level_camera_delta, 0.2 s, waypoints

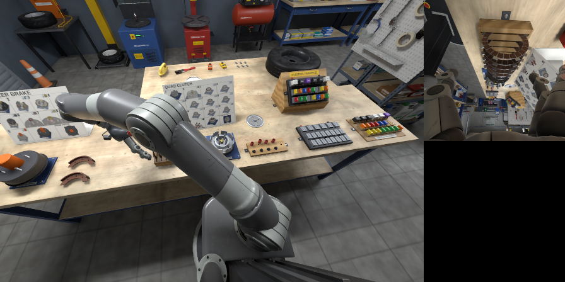R -301 562 400, 56 82 9, -16 0 99, 150, tips 0 -88 176, 30 124 157, 0 86 178, -30 124 157. Camera 745, 0 82 58, 100 0 0

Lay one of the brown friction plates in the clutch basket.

R490523499500500500499t500500500i500500500m500500500r500500500
